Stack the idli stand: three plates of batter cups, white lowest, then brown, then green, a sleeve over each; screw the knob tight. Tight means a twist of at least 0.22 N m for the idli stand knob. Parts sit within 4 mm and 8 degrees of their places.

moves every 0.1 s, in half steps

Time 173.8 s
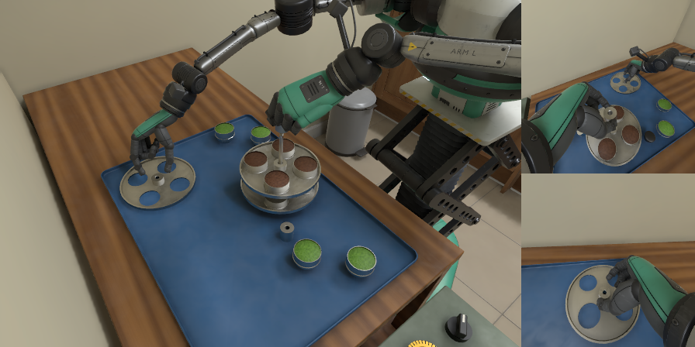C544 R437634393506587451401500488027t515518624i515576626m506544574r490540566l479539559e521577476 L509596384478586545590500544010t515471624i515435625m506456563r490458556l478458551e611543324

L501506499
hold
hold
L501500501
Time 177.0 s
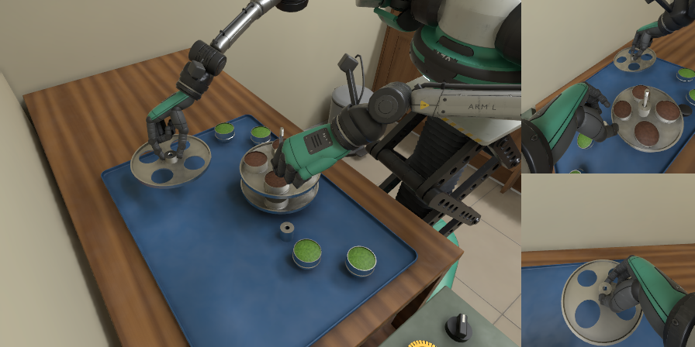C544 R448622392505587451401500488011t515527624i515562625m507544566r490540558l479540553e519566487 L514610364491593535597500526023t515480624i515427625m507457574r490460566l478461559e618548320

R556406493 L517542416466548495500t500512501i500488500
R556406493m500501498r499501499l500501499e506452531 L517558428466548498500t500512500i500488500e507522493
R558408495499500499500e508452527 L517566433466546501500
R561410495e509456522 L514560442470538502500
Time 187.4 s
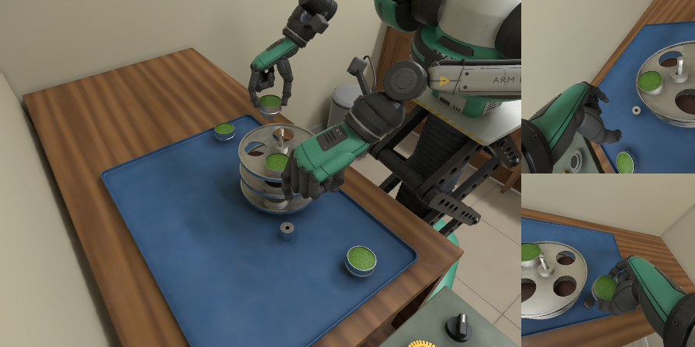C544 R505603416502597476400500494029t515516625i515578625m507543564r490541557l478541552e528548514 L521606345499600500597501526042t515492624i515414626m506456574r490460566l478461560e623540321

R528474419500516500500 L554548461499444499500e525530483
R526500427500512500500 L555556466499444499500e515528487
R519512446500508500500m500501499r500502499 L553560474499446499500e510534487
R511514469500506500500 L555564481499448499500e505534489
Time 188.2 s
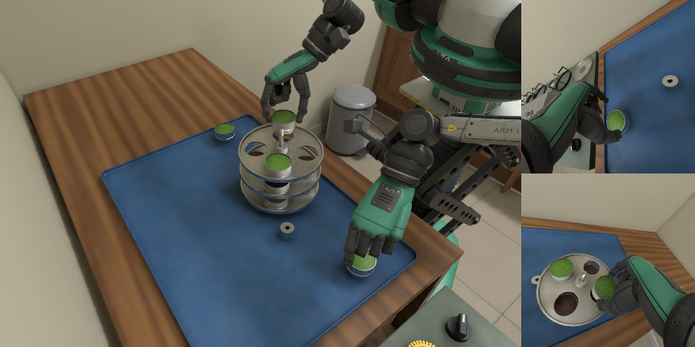C544 R511603398499597476400500506030t515516625i515578625m507545562r490543556l478542551e523544492 L541628334500600500560500580042t515493624i515414626m506456574r490460566l478461560e628554316

L513514498
L507508498499496499500
hold
hold
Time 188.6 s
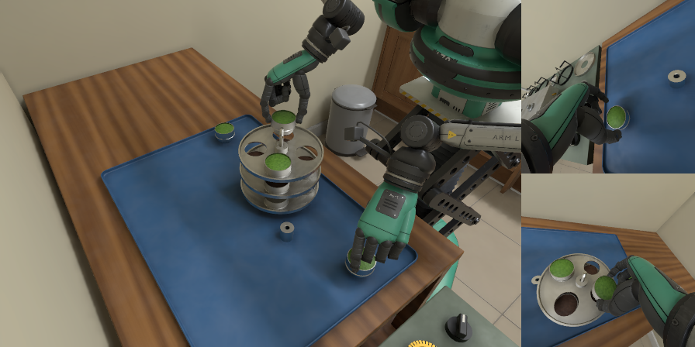C544 R511603398499597476400500506030t515516625i515578625m507545562r490543556l478542551e523544492 L544631334500600500555500583042t515493624i515414626m506456574r490460566l478461560e629555315

hold
hold
hold
L501500501
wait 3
R503512500
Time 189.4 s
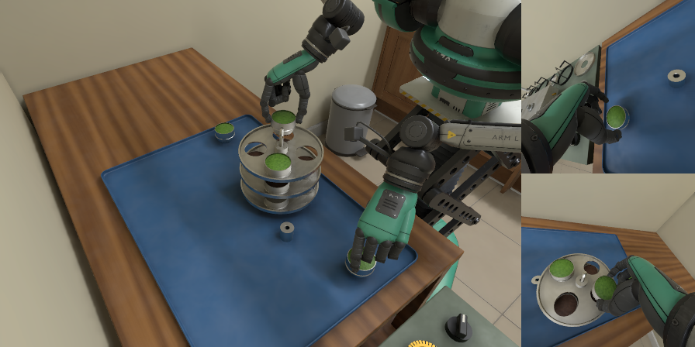C544 R511603398499597476400500506030t515516625i515578625m507545562r490543556l478542551e523544492 L544631334500600500555500583042t515493624i515414626m506456574r490460566l478461560e629556315

R504526501 L500502500
R501532501 L500514500
R500528500 L500526500t500498500i500502500
R500518500 L500528500
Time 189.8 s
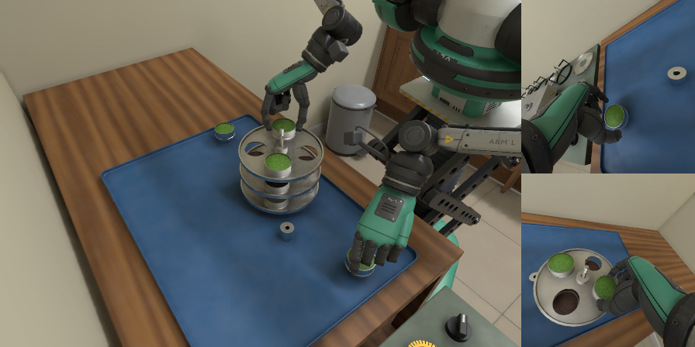C544 R511609398499597476400500506030t515516625i515578625m507545562r490543556l478542551e523547491 L544635334500600500555500583042t515492624i515414626m506456574r490460566l478461560e628557315

R501510501t500514498i501486498 L501526501t500492500i500507500m500500498r500500498l500500499
Rt500505500i500495500 L501516501t500496500i500503500m500501500r500500501l501500500
Rt500499500i500501500 Lt500492500i500507500m500500501r500500501
Rt500499500i500501500 Lt500490500i500510500m500500501r500500501l500500501
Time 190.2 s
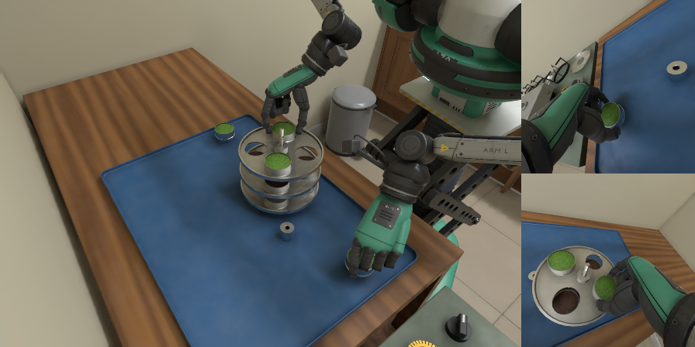C544 R511611398499597476400500506032t515515625i515579626m507545562r490543556l478542551e522547491 L544638334500600500555500583033t515487624i515419626m506457574r490460566l479461559e627558315

Rt500498500i500502500 Lt500490500i500512500
Rt500498500i500502500 Lt500498499i500504499
Rt500494500i500505500m500499502r500499501l500499501 Lt501491498i501510498m500500497r500500497l500500497
Ri500505500m500499506r500499502l500500503 Lt501484497i502516497l501500497
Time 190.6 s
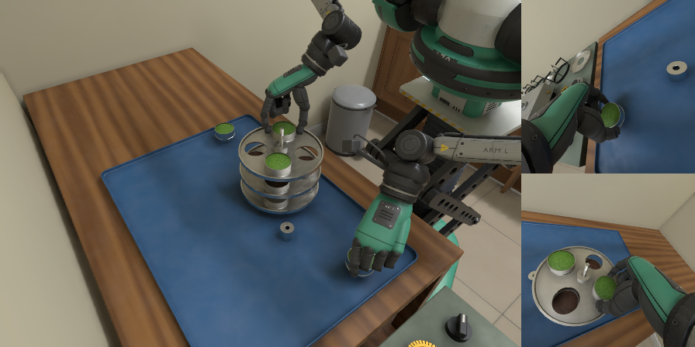C544 R511611398499597476400500506035t515513625i515581626m507545562r490543556l478542551e522547491 L544638334500600500555500583032t515486625i515422626m506457574r490460566l478461560e627558315

Rm500500507r500498506l500499504 Lt501483497m500500497r500500497
Rm500500506r500499504l501497504 Lt501481497i502518497m500500497r500500497l501499497
R500496503m500500506r500497504l501498505 L500496503m500500497r500500497
R497484514r500499505l500500503 L496482510500498500500m500500497r500500497
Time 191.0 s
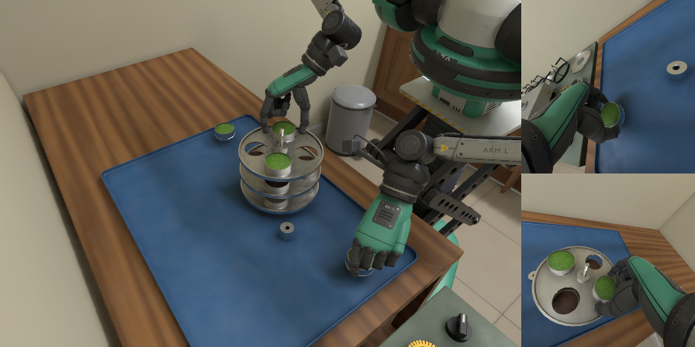C544 R511611398499597476400500506042t515508625i515585626m507544570r490541561l478540555e522547491 L544638334500600500555500583030t515485624i515422625m506456570r490460562l479460556e627558315

R492470528500498500500m500499504l500500503 L490462521500496500500m500500497r500500497l500500498
R478464551503486500500e515488573 L485436536500492500500e479470510
R465466574508470500500 L480416547500488500500m500500497r500499497l500500498e466458515
R451482586510458501500r500500501l501500501 L476404554500486500500e457454525
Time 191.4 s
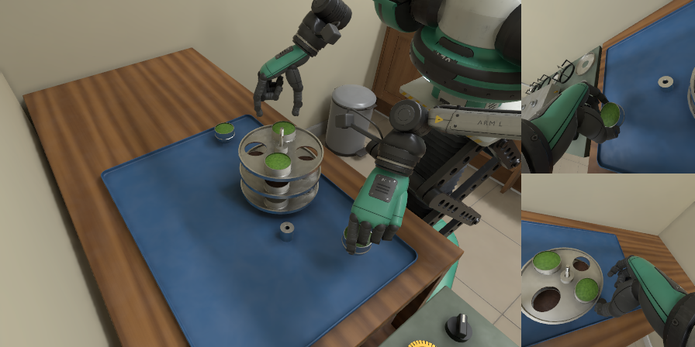C544 R508605407500597478400500498041t515508625i515585626m507543574r490540565l478539559e526545506 L542628339500600500551500586030t515485624i515422625m506456567r491460559l479460554e622553317

R442502583510450501500i500501500 L473402557500484500500m500500497l500499498
R439528572511444503500 L473406560500482500500
R436542558513444504500 L471410561499482499500m500499498r499499499
R437554545513444507500 L465432574500482497500e429462551
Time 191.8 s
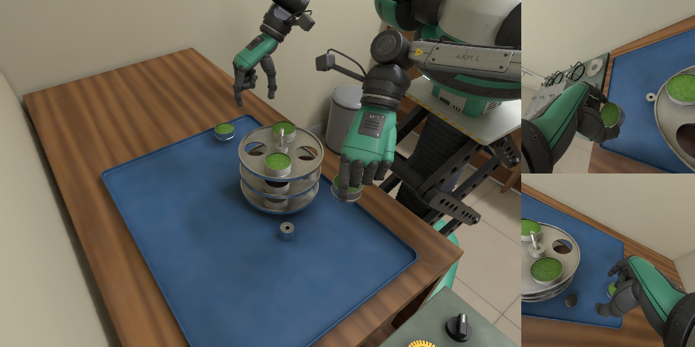C544 R494608425506599488410500457042t515508625i515586626m507543574r490540566l479539560e532553525 L535605353500600500538501592030t515485624i515422625m506456564r490459557l478459552e611543324

R438562538511444508500 L459456588501484499500e419466564
R438570532509446508500 L455482596500484500500r500498499l500499499
R440570525509450508500 L456500594499486501500
R451562519507462507500 L466518576500490500500
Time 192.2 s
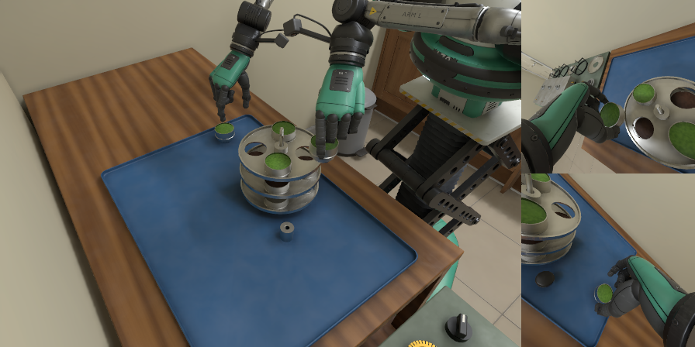C544 R482620432504600497430500428042t515508625i515586626m507543574r490540566l479539560e532559526 L527600371500600500528500596030t515485624i515422625m506455563r490458556l478458551e593539339

R463544512503474506500 L476520554500494500500
R477528506501484504500 L485516533501496501500
R489514503500492503500 L493510519
R496506501500496503500 L497504509
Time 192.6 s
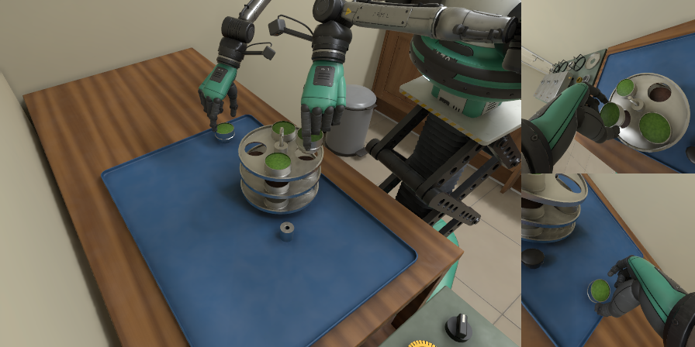C544 R475630434500600500444500417042t515508625i515586626m507543574r490540566l479539560e531561524 L522604382500600500524500597030t515485624i515422625m506455563r490457556l478458551e586542346

R499504501 L499502504500500500500
hold
R500500500
hold
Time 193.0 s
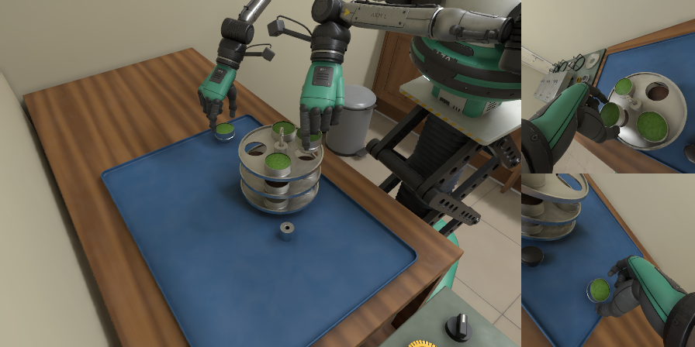C544 R474630434500600500445500417042t515508625i515586626m507543574r490540566l479539560e531562524 L522604382500600500524500597030t515485624i515422625m506455563r490457556l478458551e585542347

hold
hold
hold
L501512499e500500500
R500502500 L500526497e499506499
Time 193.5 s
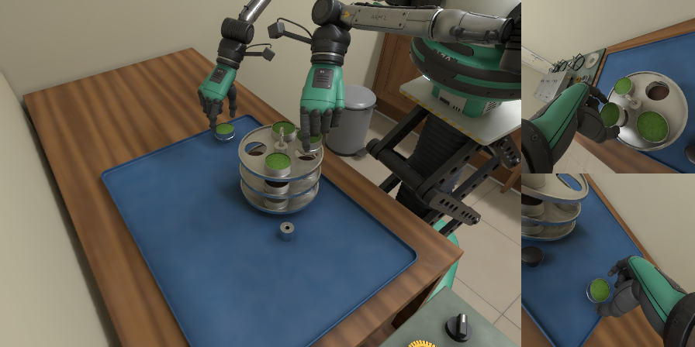C544 R474630434500600500445500417042t515508625i515586626m507543574r490540566l479539560e531562524 L522606382500600500524500597030t515485624i515422625m506455563r490457556l478458551e586542347

R501514499 L501530499e494508503
R500526497t500501500i500499500 L500526500
R500528497 L500516500
R500526500t500506500i501494500m500500498r500500498l500500499 L500510500t500486498i501514498
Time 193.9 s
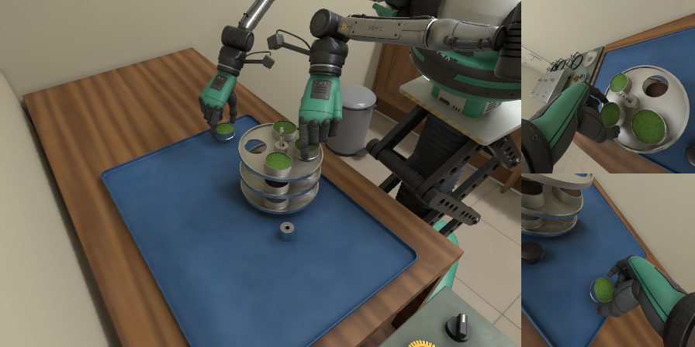C544 R474636434500600500445500417041t515508625i515585626m507543574r490540566l479539560e530563523 L522611382500600500524500597030t515484624i515422625m506455563r490457556l478458551e585544347

R501514501t500503500i500497500m499500500r500501500l500499500e496498493 Lt499495500i500505500
Rt500508500i500492500 Lt500501500i500499500
R500498500t500510500i500489500m500500501r500500501l500500501 Lt500501500i500499500
Ri500488500 Lt500502500i500498500
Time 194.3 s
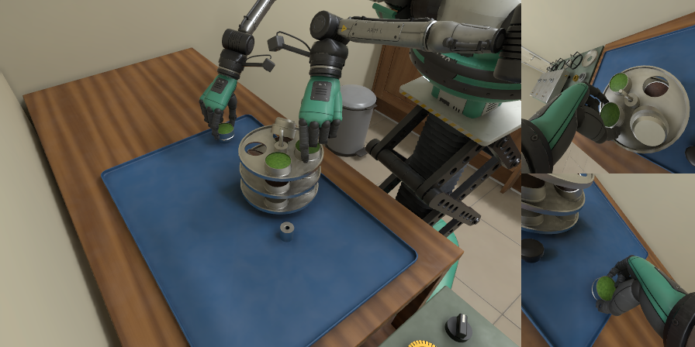C544 R474637434500600500445500417031t515514625i515579626m506543574r490540566l479539560e529563522 L522611382500600500524500597033t515486624i515420626m506455563r490457556l478458551e585544347

Rt500501499i500497499 Lt500502500i500498500
Rt501507498i501491498m500500498r500500498l500500498 Lt500506500i500495500m500500502r500501501l500501501
Rt501515498i502485497m500500497r500500497l501500497 Lt500505500m500501506r500501502l501503503
Rt501517497i502484497 Lr500502506l500501504
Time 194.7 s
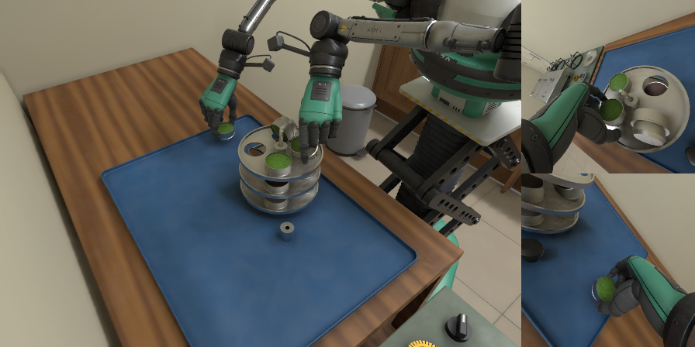C544 R474637434500600500445500417031t515514624i515577625m506543573r490540565l479539558e530563522 L522611382500600500524500597040t515491624i515416626m506456565r490458557l478459552e585544347

Rt501519497i502482497m500500497r500500497l501501497 Lt500501500m500500506r500501504l501502504
R501496499t501519497m500500497r500500497 L500498500m500500506r500503504l501501506
R504480490500498500500m500500497l500500498 L490486502r500501505l501501504
R510460479500494500500m500500497r500500497l500500498 L475472503l500500504
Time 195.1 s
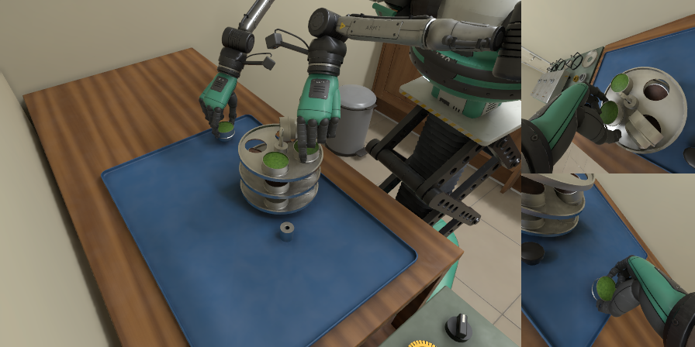C544 R475634433500600500446500416030t515515624i515577625m506543569r490540561l479540555e529562522 L520609382500600500523500597041t515492624i514415626m506456573r490460564l479461558e584544347

R516438466500492500500 L452462504501508504500r500499503
R523420456501488499500m500500497r500500497l500501498 L432458504503516508500m500500501
R526406447500486500500 L419464494506522514500r500500501
R526404444500484500500m500500497r500501498l500501498e491466472 L420474479506526517500t501497500i501502500e504498496
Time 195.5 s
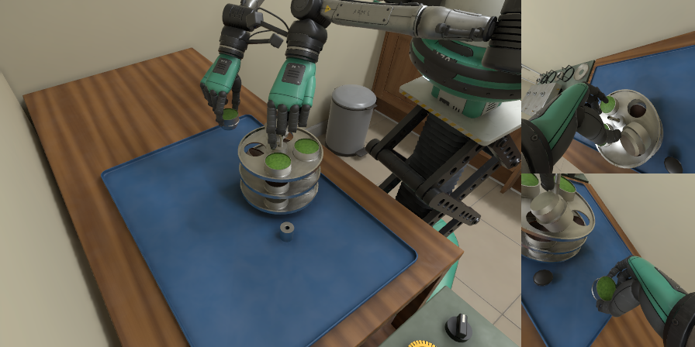C544 R479617423499600500454500411030t515515624i515577625m506543565r490540558l479540553e528558519 L505601382493600503536499593041t515492624i515415626m506456574r490460566l478461560e583543351

R526404442500482500500e489462465 L445486456507528518500t500492500i500508500e523496467
R529408439499482499500e489466459 L476492435507530518500t500498500i500502500e545502436
R537430424499482499500m500501499r499501499l500501499e486472448 L511504416510534518500t500493500i500507500m500500498r500500499l500500499e576514404
R541452412500482500500 L536512407513538521500t500498500i500503500m499500500r499500500l501500500e604524389
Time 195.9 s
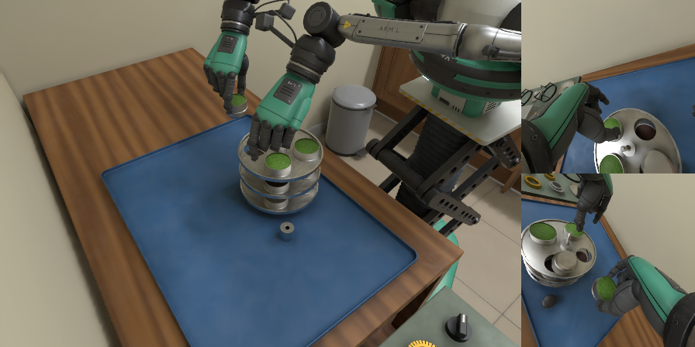C544 R485601411500600500465500406030t515515624i515577625m506543564r490541557l478541552e526550511 L500600370484598510554500584034t515487624i515419626m506456574r490460566l478461560e592544338

R545482404501484499500 L551528407516540521500t500497500i500505500m500500501e621536392
R544500406500486500500m500501499r500501499 L552542417517540519500t500497500m500500501r500500501
R535518426500490500500 L541570440519538515500t501495499i501507499m501500500r500500499l500500499
R525518449497494500500 L526586461517536514500t500499500i500501500r501500500l500501500
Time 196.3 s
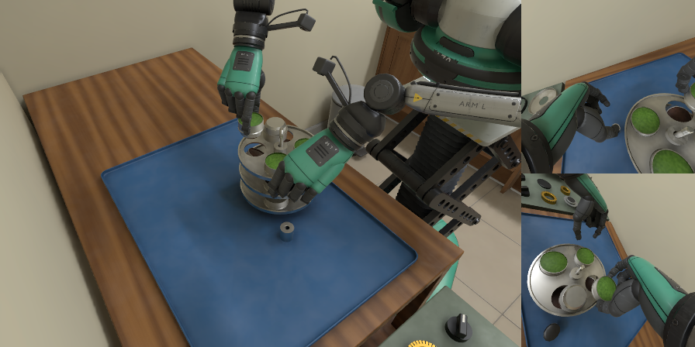C544 R495600390500600501475501403031t515515624i515577625m506545563r490542556l478542551e522549495 L510612353476592530578500562025t515481624i515427625m506457574r490460566l479461559e616554319

R515516470497496500500 L512592479516532512500t500497500i500504500l500500499e542552479
R507510484 L504588490514526511500t500501500i500498500r500500501l500500501e521540490
R503504491 L500570497511518508500
L500550500507512504500t500501500
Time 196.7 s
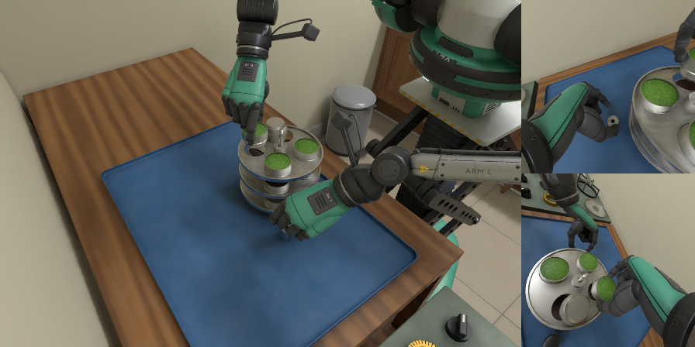C544 R496603386500600500476500403031t515515624i515577625m506545563r490542556l478542551e522550491 L512629351477588542588500547025t515482624i515426625m507457574r490460566l479461560e622564316

R501500499 L500528500504506501500
L500516500503504500500
R501500501500498500500 L499508501
R501498501 L500506500
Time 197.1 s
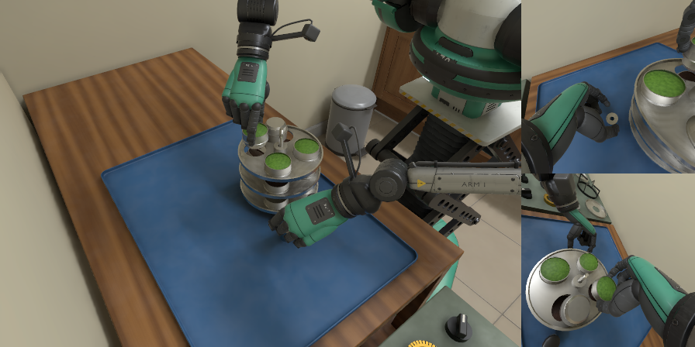C544 R496603386500600500477500403031t515515624i515577625m506545563r490542556l478542551e522550491 L512633351478587545590500545026t515482624i515425625m507457574r490460566l478461560e621566316

hold
hold
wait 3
L504498496500500508500
L508500489500500520500
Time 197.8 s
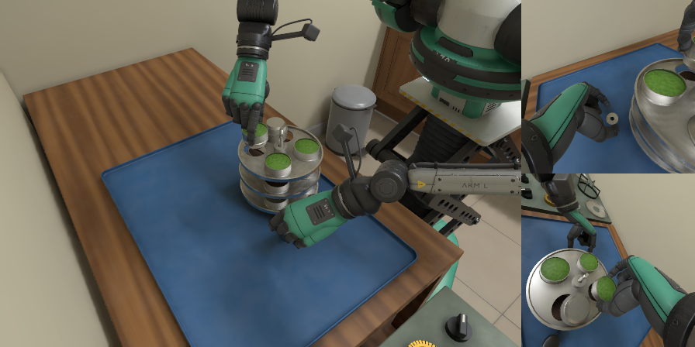C544 R496603386500600500477500403031t515515624i515577625m506545563r490542556l478542551e522550491 L512633351476586545589502545026t515482624i515425625m507457574r490460566l478461560e622566316

L512500479501500531500
L514500477501502540500
L515500479499504541500
L515502479499504538500
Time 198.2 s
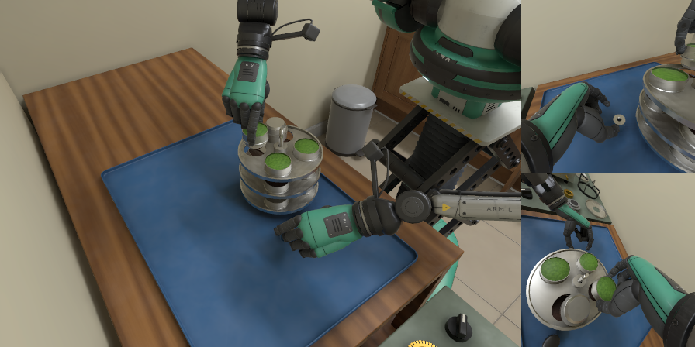C544 R496603386500600500477500403031t515515624i515577625m506545563r490542556l478542551e522550491 L513633347458579545588521543026t515482624i515425625m507457574r490460566l478461560e634577314

L511500483501502531500
L510502484502502521500
L507500487500502514500
L503500491
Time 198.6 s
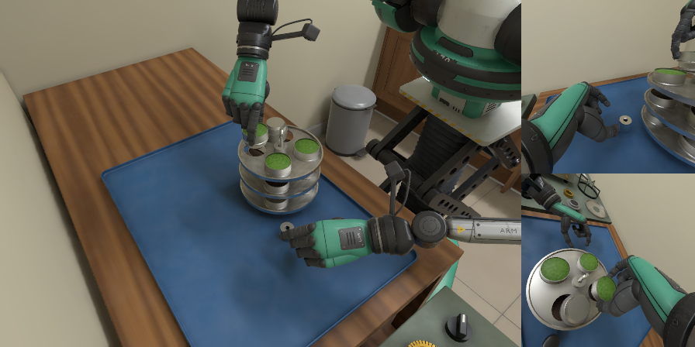C544 R496603386500600500477500403031t515515624i515577625m506545563r490542556l478542551e522550491 L516633343445569546583539541026t515482624i515425625m507457574r490460566l478461560e642588316

L500500497499500504500
L500498500500500503500
hold
hold
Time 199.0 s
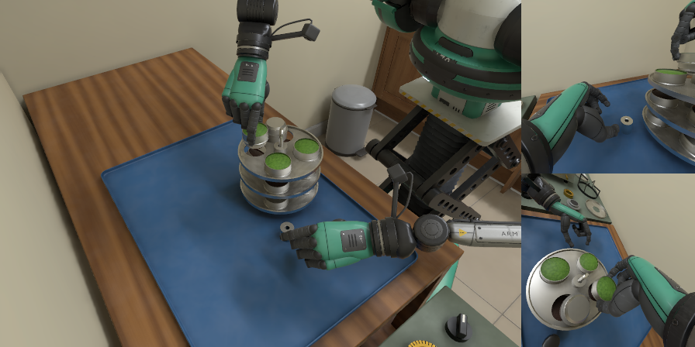C544 R496603386500600500477500403031t515515624i515577625m506545563r490542556l478542551e522550491 L516633343443568546582540541026t515482624i515425625m507457574r490460566l478461560e643589317

L500500500
hold
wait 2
R500502500500492500500
R500506500500484500500
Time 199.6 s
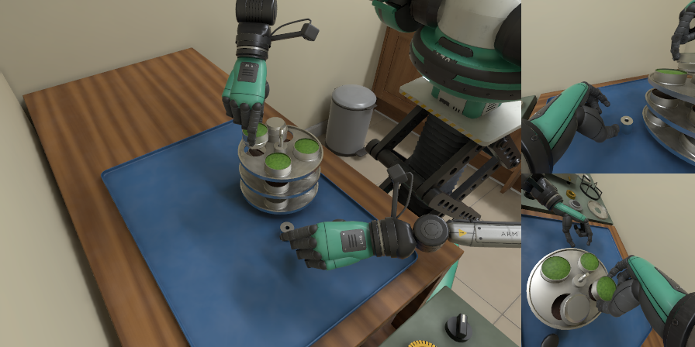C544 R496603386500600500479500402031t515515624i515577625m506545563r490542556l478542551e521550491 L516633343443568546582541541026t515482624i515425625m507457574r490460566l478461560e643589317

R499510499500480500500
R499510499500480500500
R500508500500482500500
R500504500500486500500e498506493
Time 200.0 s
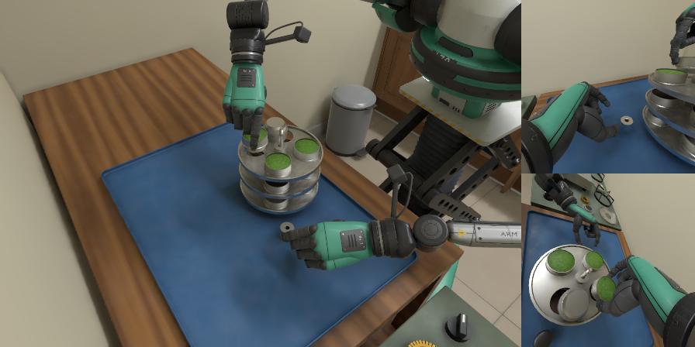C544 R496605386500600500495500400031t515515624i515577625m506545563r490542556l478542551e521554490 L515633343443568546582540541026t515482624i515425625m507457574r490460566l478461560e643589317

R500502500500492500500
hold
hold
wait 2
R501500501
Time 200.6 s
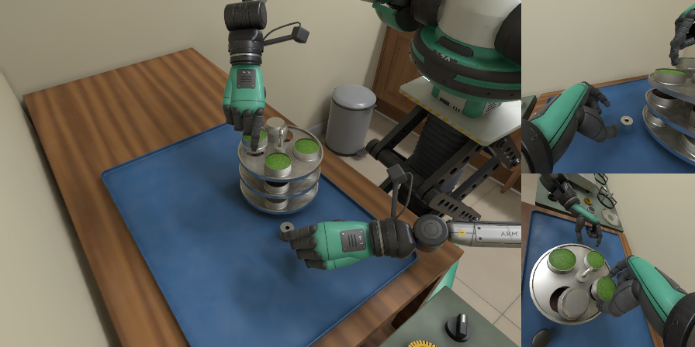C544 R496606386500600500497500400031t515515624i515577625m506545563r490542556l478542551e521555489 L515633343443568546582540541026t515482624i515425625m507457574r490460566l478461560e643589317

R501504501
R500508503
R499508501
R500506500
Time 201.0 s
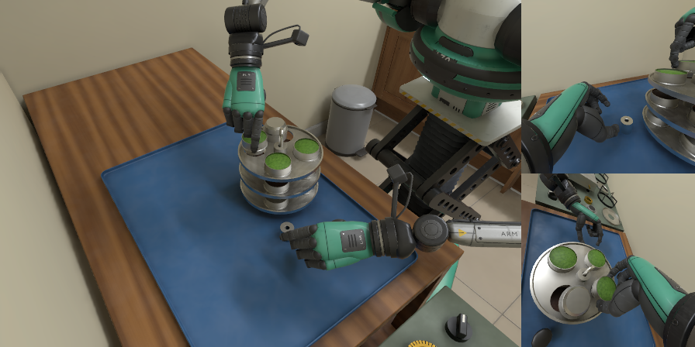C544 R496607386500600500497500400031t515515624i515577625m506545563r490542556l478542551e520555490 L516633343443568546582540541026t515482624i515425625m507457574r490460566l478461560e643589317

R501506499
Rt503518498r500501500
R501502501
R501502501
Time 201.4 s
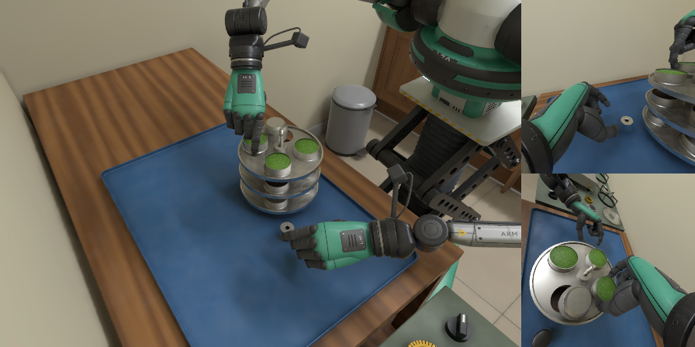C544 R496608386500600500497500400031t516515624i515577625m506545563r490543556l478542551e520556490 L516633343443568546582540541026t515482624i515425625m507457574r490460566l478461560e643589317

hold
R500502500t500518497
hold
R500502500
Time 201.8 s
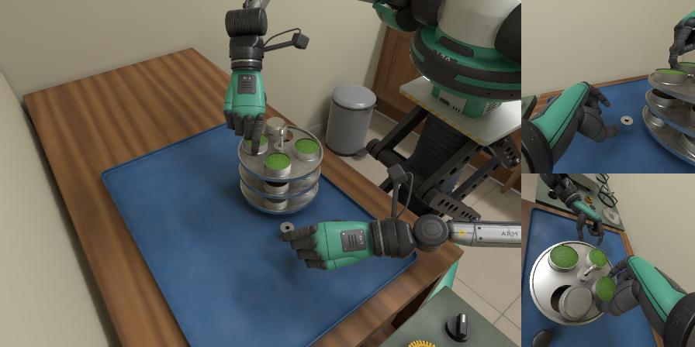C544 R496608386500600500497500400031t516515625i515577625m506545563r490543556l478542551e520556490 L516633343443568546582541541026t515482624i515425625m507457574r490460566l478461560e643589317

R500504500
hold
R499502501
R497502500
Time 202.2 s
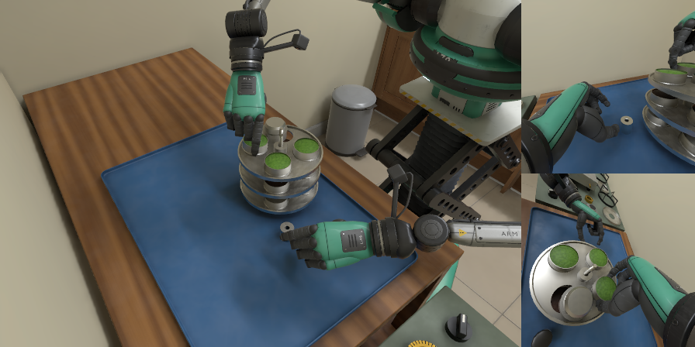C544 R496609386500600500497500400031t516515625i515577625m506545563r490543556l478542551e520556490 L516633343443568546582541541026t515482624i515425625m507457574r490460566l478461560e643589317

R497504500
R500500500
hold
hold
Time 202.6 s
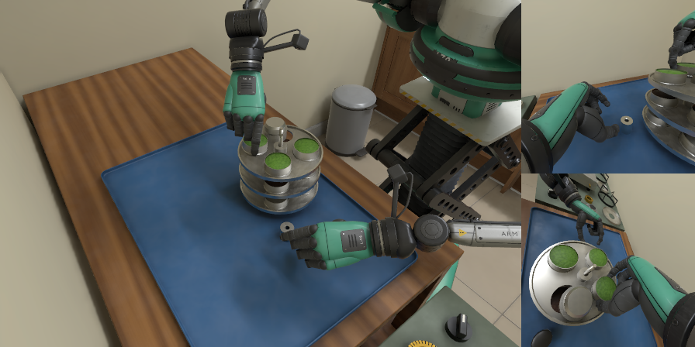C544 R496609386500600500497500400031t516515625i515577625m506545563r490543556l478542551e520556489 L516633343443568546582541541026t515482624i515425625m507457574r490460566l478461560e643589317

hold
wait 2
R497500500
R497498500
R500498500
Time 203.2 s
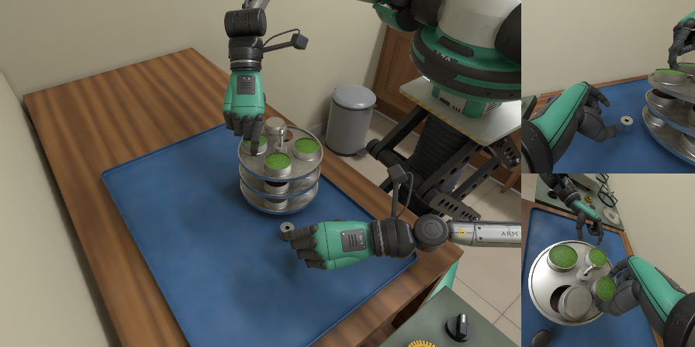C544 R495609386500600500497500400031t516515625i515577625m506545563r490543556l478542551e520556489 L516633343443568546582541541026t515482624i515425625m507457574r490460566l478461560e643589317

R500498500
R500496500
R500494500
R500490500
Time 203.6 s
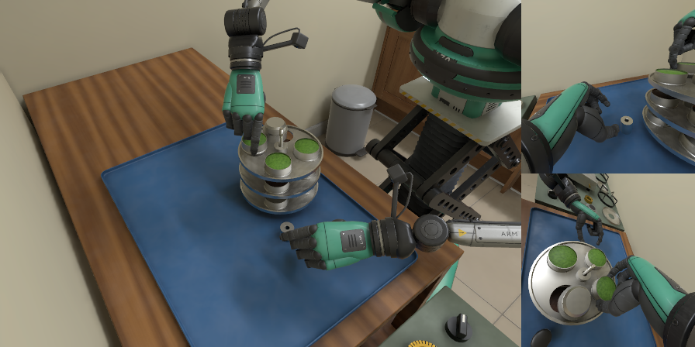C544 R495608386500600500497500400031t516515625i515577625m506545563r490543556l478542551e520556489 L516633343443568546582540541026t515482624i515425625m507457574r490460566l478461560e643589317

R500484500
R500478500
R500474503
R495472511
